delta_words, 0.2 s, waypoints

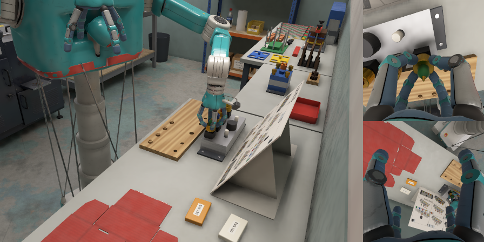R -181 193 676, 0 100 0, 68 0 73, 126, tips 0 -73 123, 72 0 123, 0 72 123, -72 0 123. L 136 532 908, 0 100 -1, 6 -1 -100, 27, tips 0 20 122, 20 0 122, 0 -20 122, -20 0 122. Base. Camera 1434, 3 50 87, 100 -6 0

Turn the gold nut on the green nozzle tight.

R right 0 L near 1 cw 31 tipright 1 close 15t500485492i478500488m500522488r521500488 B501500500
